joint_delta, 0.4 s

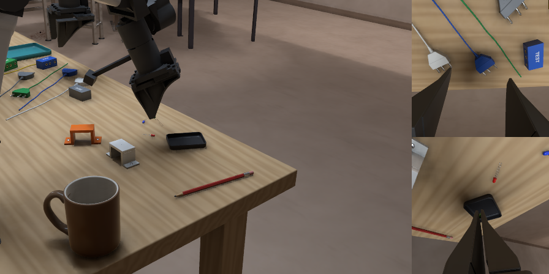R joints 18 19 94 51 108 47, 443 -196 69, 35 -21 -91, 51 86 0, 4. L joints 2 23 78 78 92 -1, 396 297 113, 2 3 -100, 5 100 3, 75. Camera 29 -1047 478, 49 75 -44, 85 -53 4

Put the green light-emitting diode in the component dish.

R494493584319581454498
